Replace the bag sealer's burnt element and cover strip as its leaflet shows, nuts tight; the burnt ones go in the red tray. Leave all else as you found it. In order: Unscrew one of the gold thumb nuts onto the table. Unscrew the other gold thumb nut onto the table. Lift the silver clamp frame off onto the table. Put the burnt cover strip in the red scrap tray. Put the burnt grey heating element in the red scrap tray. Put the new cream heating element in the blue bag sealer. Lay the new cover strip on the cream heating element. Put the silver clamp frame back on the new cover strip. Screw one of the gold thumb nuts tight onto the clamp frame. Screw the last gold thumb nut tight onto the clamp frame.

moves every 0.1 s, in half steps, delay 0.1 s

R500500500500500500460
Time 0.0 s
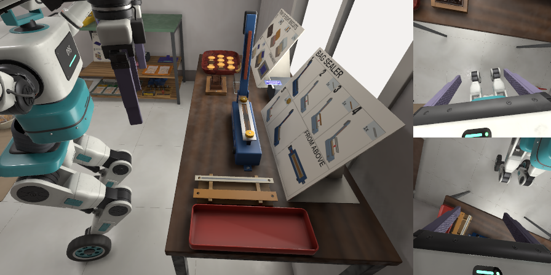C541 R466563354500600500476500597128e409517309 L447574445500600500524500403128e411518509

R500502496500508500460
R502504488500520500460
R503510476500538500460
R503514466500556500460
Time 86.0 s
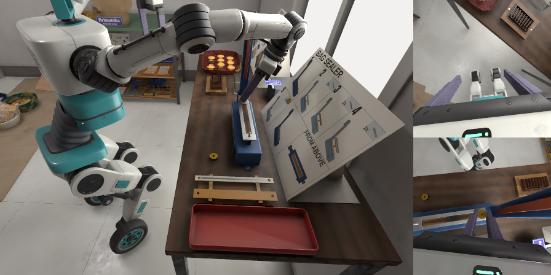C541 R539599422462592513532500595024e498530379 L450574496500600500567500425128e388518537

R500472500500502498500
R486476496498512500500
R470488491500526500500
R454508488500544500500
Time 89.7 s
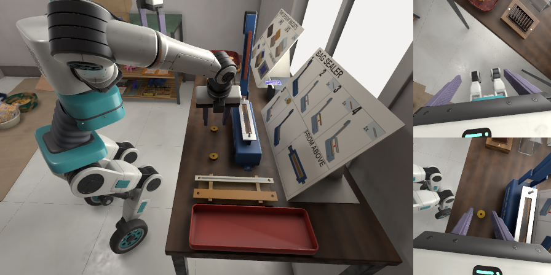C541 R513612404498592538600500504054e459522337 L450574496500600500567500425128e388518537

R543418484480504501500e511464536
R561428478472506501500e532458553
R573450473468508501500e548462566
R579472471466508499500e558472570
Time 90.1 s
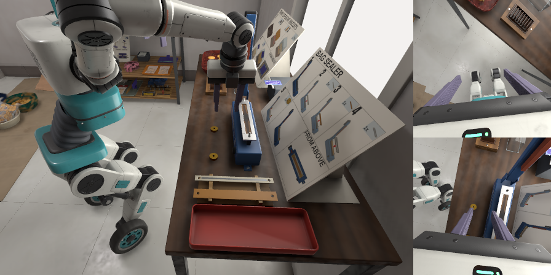C541 R524596400499597522600500500054e461515344 L450574496500600500567500425128e388518536

R571490473470506499500e558492558
R553502478476504499500e547504538
R532512487486504498500e531508521
R516514493494502498500e516504511
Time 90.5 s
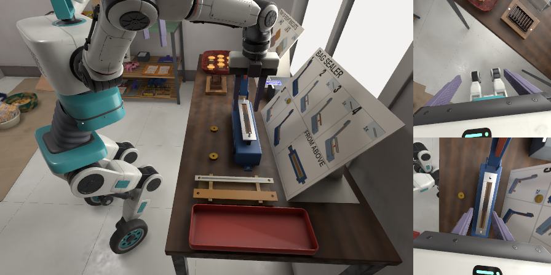C541 R538594395500600501600501496054e474513357 L450574496500600500566500425128e388518536

R506510498
hold
R500500500500500500500
hold
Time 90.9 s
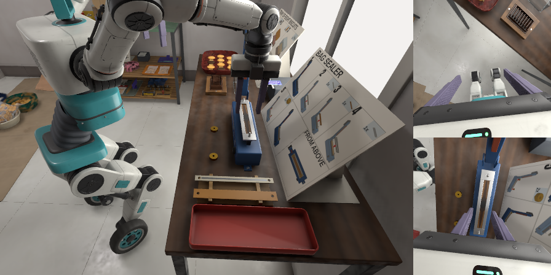C541 R539596394500600500600500496054e475513358 L450574496500600500566500425128e388518537

hold
R500512498
R500522498
R500530498
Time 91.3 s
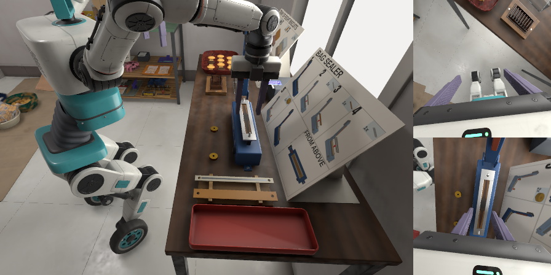C541 R539597394500600500600500496054e475513358 L450574496500600500567500425128e388518537

R500534500
R500528500
R502518500
R500508500
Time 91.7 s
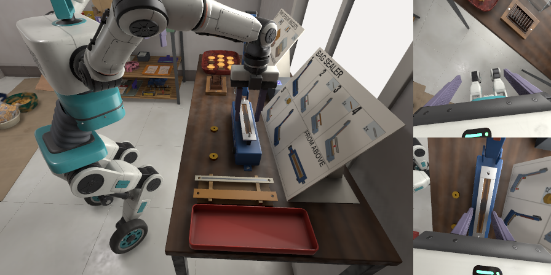C541 R539603394500600500600500495054e477515357 L450574496500600500567500425128e388518537

hold
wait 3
R500500500500500500474
hold
hold
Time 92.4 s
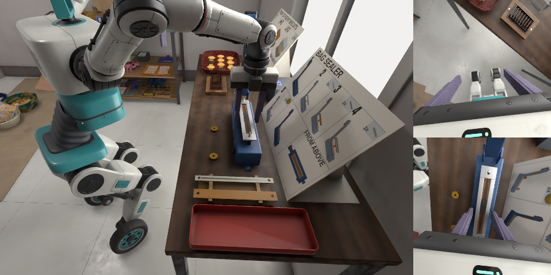C541 R539604394500600500600500495054e477515357 L450574496500600500567500425128e388518537

hold
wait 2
R502498500
R504494500
R502490500
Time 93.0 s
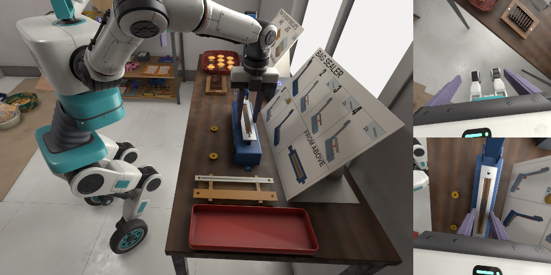C541 R539604394500600500600500495039e477515357 L450574496500600500566500425128e388518537

R496486500
R494484500
R498480500
R502484502
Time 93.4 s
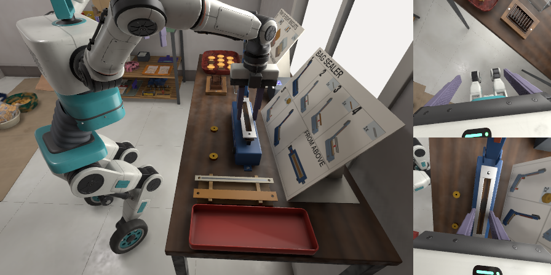C541 R539601394500600500600500495039e476515357 L450574496500600500567500425128e388518537

R502492502
hold
hold
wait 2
R500488500
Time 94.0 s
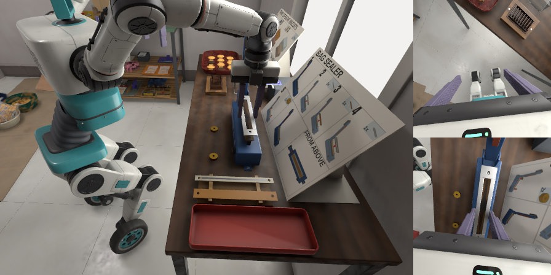C541 R539600394500600500600500495039e476514357 L450574496500600500566500425128e388518537

R498480498
R486484494
R470494487
R449508478
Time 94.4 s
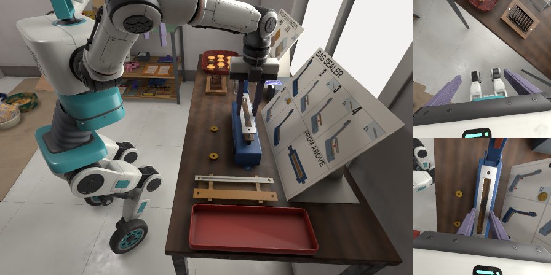C541 R537597393500600500600500495039e474513356 L450574496500600500567500425128e388518537

R431520468
R417530463e438506446
R409538461e434514444
R407544463e434522444
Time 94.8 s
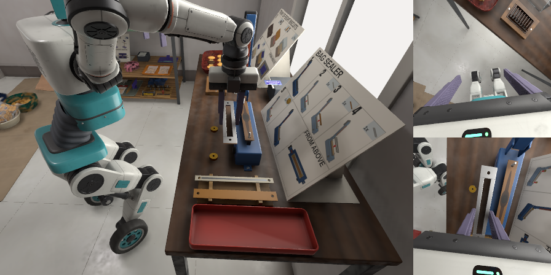C541 R521602386501600501600499495039e463513347 L450574496500600500567500425128e388518537

R409546471e438528448
R424546495e463528463
R443548520e494516486
R469550529
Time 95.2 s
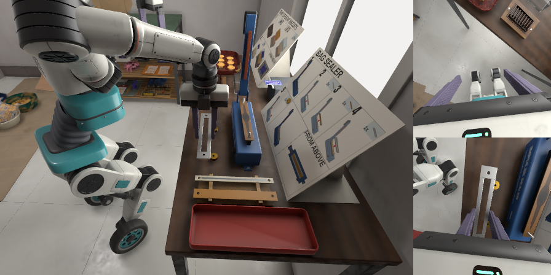C541 R503613383501600500600499495039e450519336 L449574496500600500566500425128e388518537

R489548526
R499538516
R500526504
R500512500
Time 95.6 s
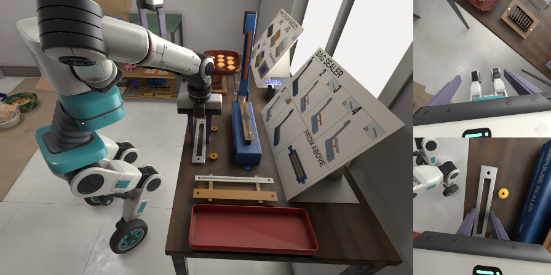C541 R500622387500600500600500495039e456521337 L450574496500600500567500425128e388518537

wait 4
R500502500500500500515
hold
hold
hold
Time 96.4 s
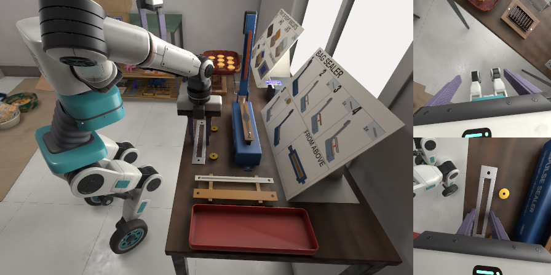C541 R500623387500600500600500495039e457521337 L450574496500600500566500425128e388518537

hold
hold
R500498500
R500490500
R500480500
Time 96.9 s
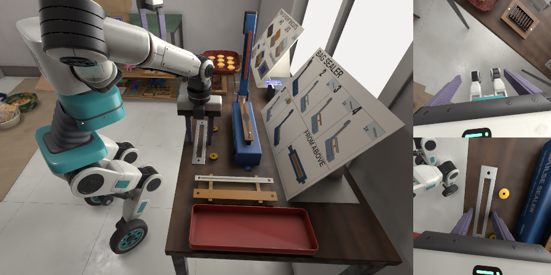C541 R500623387500600500600500495054e456521337 L450574496500600500567500425128e388518537

R500472500
R504460502
R508442502
R520430503
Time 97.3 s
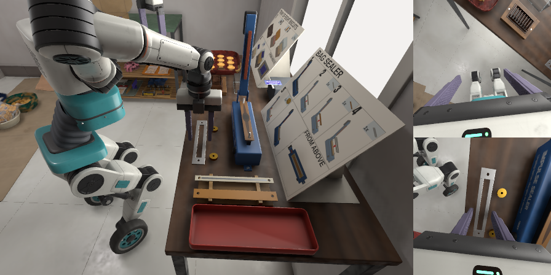C541 R501617387500600500600500495054e453520337 L450574496500600500567500425128e388518537

R538422507
R558432510
R577450513
R591470517e571504532
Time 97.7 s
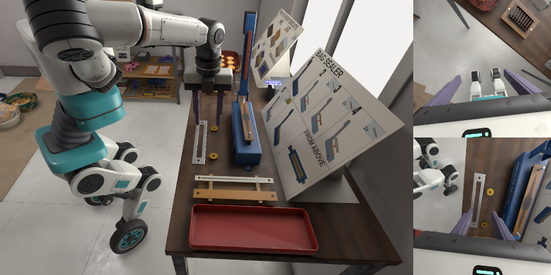C541 R508601389500600500600500495054e455519338 L450574496500600500567500425128e388518537

R597488519e575508537
R595500517e571514538
R587510513e563516538
R568520512
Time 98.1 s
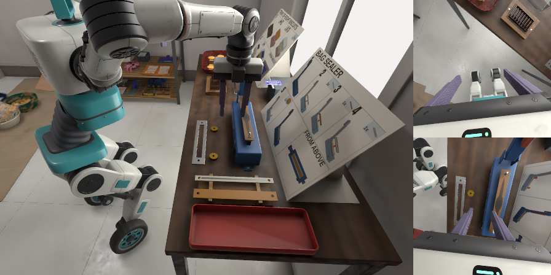C541 R528597392499600500600501496054e471521346 L450574496500600500567500425128e387518537

R542532507
R522536503
R508530500
R502518500
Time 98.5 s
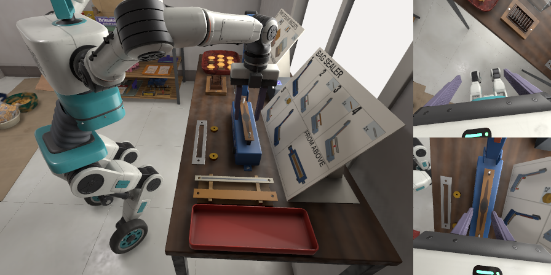C541 R539603394499600500600501495054e479524350 L450574496500600500567500425128e387518537

hold
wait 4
R500500500500500500462
hold
hold
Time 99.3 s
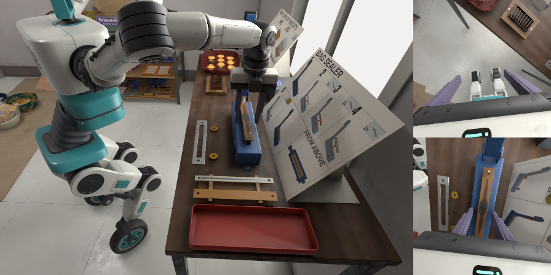C541 R539605394500600500600500495054e479525350 L450574496500600500567500425128e388518537

hold
hold
hold
hold
R502496500
